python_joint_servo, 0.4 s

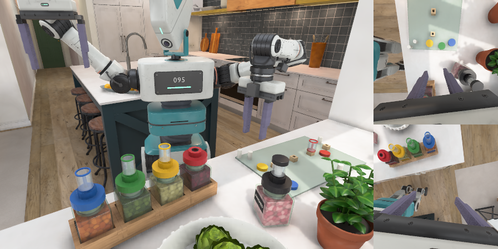R joints -5 136 35 80 -43 116 -162, 342 -376 408, 0 0 -100, 0 -100 0, 128. L joints 120 38 -101 91 -67 96 -10, 474 189 201, 1 -1 -100, 89 46 0, 50. Torso joints 388. Base. Camera 1067 -139 500, -91 17 -39, 18 98 0
right.servo_j([-0.093, 2.380, 0.606, 1.394, -0.755, 2.024, -2.819])
right.gripper.move(0.128)
left.servo_j([2.088, 0.660, -1.767, 1.590, -1.164, 1.676, -0.178])
left.gripper.move(0.050)
torso.move(0.388)
base.move(0.000, 0.000, 0.000)

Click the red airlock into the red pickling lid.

left.servo_j([2.089, 0.950, -1.783, 1.770, -1.232, 1.714, -0.278])
